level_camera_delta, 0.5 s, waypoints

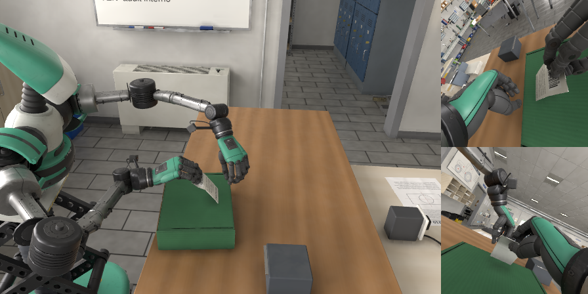R -71 633 937, 80 55 25, 57 -82 -1, 0, tips 16 42 124, 21 54 125, 4 55 125, -12 50 121, -27 52 109. L 33 669 973, 1 100 0, -50 1 86, 12, tips 15 -33 124, 21 -60 125, 4 -60 125, -12 -61 121, -28 -63 109. Base. Camera 1597, 0 49 87, 100 -1 0

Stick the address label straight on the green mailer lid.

R486516499498499499501t500504499i500499499m500499500r500501500l500500500 L477499493500500500501t500501500i500500500m500500500r500500500l500500500 B500500500
